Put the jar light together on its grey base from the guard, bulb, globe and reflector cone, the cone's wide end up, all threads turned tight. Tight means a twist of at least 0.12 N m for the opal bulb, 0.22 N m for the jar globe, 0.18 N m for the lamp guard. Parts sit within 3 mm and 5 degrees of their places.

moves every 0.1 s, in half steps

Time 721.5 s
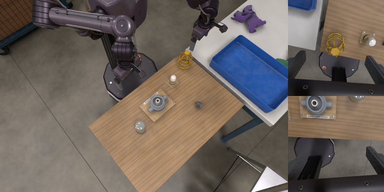C567 R477697354500600500435500424110e408630385 L561710413500600500435500424110e546634489

R499498504 L499498504
R499494504 L501496504
R500486502e506486499 L500486502e501488496
R500472502e505472497 L498472502e501474496
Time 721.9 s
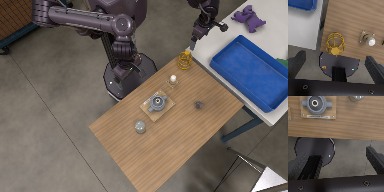C567 R477695354500600500435500424110e408629386 L561707413500600500435500424110e546633489

R499460504e505462497 L499460504e501464496
R499452504e508456500 L499452504e497460495
R501448504e509454502 L498448502e495458495
R498450502e509456502 L501452504e497458495
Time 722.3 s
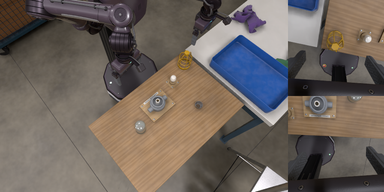C567 R477684354500600500435500424110e409620386 L561697413500600500435500424110e545624489

R498456502e506458499 L501458504e499460496
R501460504e505458497 L498460502e501462496
R501460504e505458497 L498460502e501462496
R499458504e505458497 L501460504e501462496
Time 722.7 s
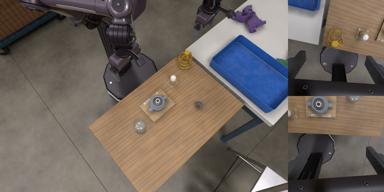C567 R477675354500600500435500424110e409610386 L561688413500600500435500424110e545615489

R499456504e506458499 L501458504e499460496
R501458504e505460497 L499460504e499462496
R500460502e505460497 L499460504e501462496
R498458502e506458499 L499458504e501462496
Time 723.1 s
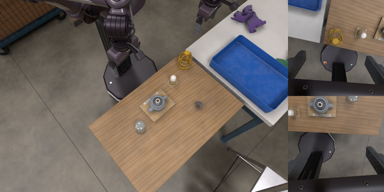C567 R477666354500600500435500424110e409601386 L561679413500600500435500424110e545606489

R499456504e506458499 L498458502e499462494
R499462504e505462495 L498464502e501464496
R501476504e502468491 L501476504e505470497
R501490504e503482493 L501490504
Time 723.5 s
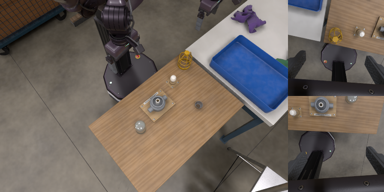C567 R477659354500600500435500424110e408593385 L561672413500600500435500424110e546597489

Re505496497
R498498502
hold
R499496504 L499496504
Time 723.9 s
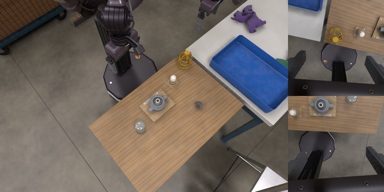C567 R477659354500600500435500424110e408593385 L561672413500600500435500424110e546597489

hold
B501496501
B503489502
B505480503
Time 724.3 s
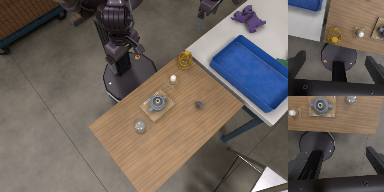C567 R477659352500600500436500424110e407593383 L560672412500600500436500424110e545597487

B506472503
B508464504
B510457505
B511452507
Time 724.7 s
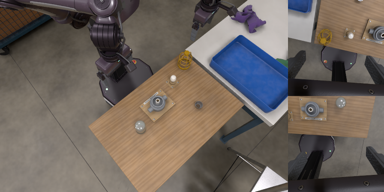C567 R470659336500600500437500423110e402593369 L553672397500600500437500423110e537597474

B512449507
B513446507
B514444508
B514443508
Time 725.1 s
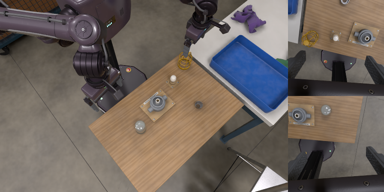C567 R464659317500600500438500421110e393593346 L545672380500600500438500421110e526597454

B513444507
B512447507
B511451507
B511455506
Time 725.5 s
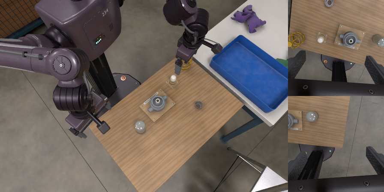C567 R455659293500600501440501420110e385593323 L535672357500600501440500420110e516597434

B509461505
B507468505
B506476504
B504484502
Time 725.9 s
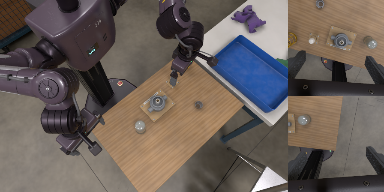C567 R451659281500600501441501419110e381593308 L530672346500600501441500419110e510597422

B502492501
hold
hold
hold
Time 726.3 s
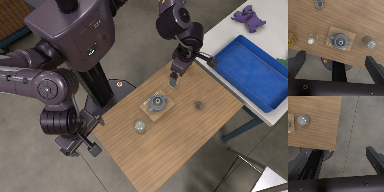C567 R451659281500600500441500419110e380592306 L530672347500600500441500419110e509597421

hold
hold
R488500492e502494508 L506516501500502500460
R479498486e496488521 L518534506500504500460
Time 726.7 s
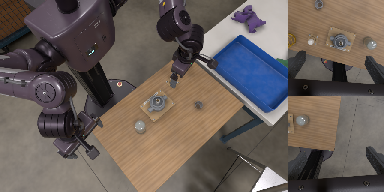C567 R450659278500600501441500419110e379592307 L531675346500600501441500420110e510597420

R467496478e492484530 L531558510500506500460
R455496471e489490525 L539576508498506500500
R449498464e486498511 L544588507498508500463
R451500463 L546592505500508500500e544556487
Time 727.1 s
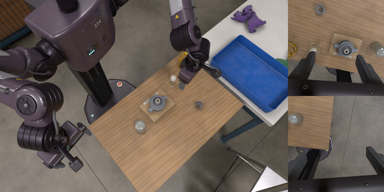C567 R440659271500600501441501419110e375590312 L540692347499600500436500423068e516604419

R461500471 L546594505500508498500e550568485
R474498481 L546594507500508498500e544570487
R486496493 L546594507498508500500e536570486
L547594509498508500500e532570485
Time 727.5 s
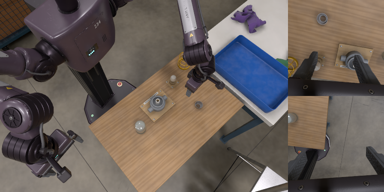C567 R435659267500600501441501419110e373591313 L549711347499600500432500427066e526619417

R499498506 L545594509500508498500e527572482
L544594507500508498500e520572479
L542594505500508498500e516578478
L542592504500508498500e509578476
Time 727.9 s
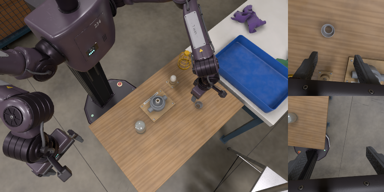C567 R435659267500600500441500419110e373591313 L560732349500600501428500431066e531635413

L538584504498508500500e506576478
L532574506498506500500
L524562507500506498500
L515548505500508498500
